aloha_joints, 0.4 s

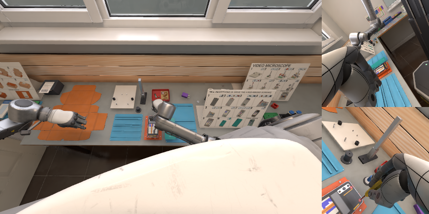R joints 2 18 -45 109 -13 -69 48, 489 -111 111, 2 1 -100, 100 6 2, 4, tips 17 42 133, 26 62 135, 7 62 134, -11 36 73. L joints 42 73 -79 87 -35 63 60, 452 301 240, -9 -29 -95, 30 91 -30, 0, tips 23 -48 87, 19 -50 134, 6 -47 80, -11 -44 71. Torso joints 918. Base. Head -18 60. Camera 117 -19 837, 47 -16 -87, -31 -95 0
[0.730, 1.269, -1.373, 1.513, -0.610, 1.108, 1.045, 0.00, 0.023, -0.048, 0.087, 0.019, -0.050, 0.134, 0.006, -0.047, 0.080, -0.011, -0.044, 0.071, 0.035, 0.318, -0.777, 1.901, -0.226, -1.212, 0.836, 0.04, 0.017, 0.042, 0.133, 0.026, 0.062, 0.135, 0.007, 0.062, 0.134, -0.011, 0.036, 0.073, 0.918, 0.000, 0.000, 0.000, -0.315, 1.046]

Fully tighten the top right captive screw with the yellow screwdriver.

[0.729, 1.270, -1.372, 1.514, -0.609, 1.108, 1.044, 0.00, 0.023, -0.048, 0.087, 0.018, -0.051, 0.134, 0.006, -0.047, 0.080, -0.011, -0.044, 0.071, 0.039, 0.318, -0.775, 1.931, -0.218, -1.249, 0.825, 0.00, 0.021, 0.061, 0.125, 0.024, 0.052, 0.131, 0.006, 0.053, 0.130, -0.011, 0.036, 0.073, 0.918, 0.000, 0.000, 0.000, -0.313, 1.046]
